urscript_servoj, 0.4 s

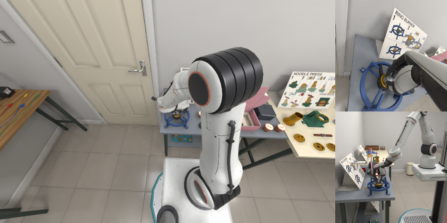R joints -28 18 131 -86 43 119, 536 117 100, 5 -3 -100, 80 -59 5, 17, tips 20 47 177, 34 84 177, 9 87 177, -14 61 79, -31 59 72. Torso joints 573. Base. Camera 12 161 829, 58 3 -81, 5 -100 0
servoj([-0.4922, 0.3214, 2.2846, -1.5079, 0.7461, 2.0811])
rq_move(223)
set_thumb([0.020, 0.047, 0.177])
set_index([0.034, 0.084, 0.177])
set_middle([0.009, 0.087, 0.177])
set_ring([-0.014, 0.061, 0.079])
set_little([-0.031, 0.059, 0.072])
set_torso([0.573])
set_base([0.000, 0.000, 0.0000])

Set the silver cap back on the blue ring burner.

servoj([-0.5250, 0.5569, 1.8908, -1.0710, 1.3413, 2.0724])
rq_move(251)
set_thumb([0.023, 0.070, 0.169])
set_index([0.032, 0.077, 0.174])
set_middle([0.008, 0.080, 0.174])
set_ring([-0.015, 0.062, 0.079])
set_little([-0.030, 0.059, 0.072])
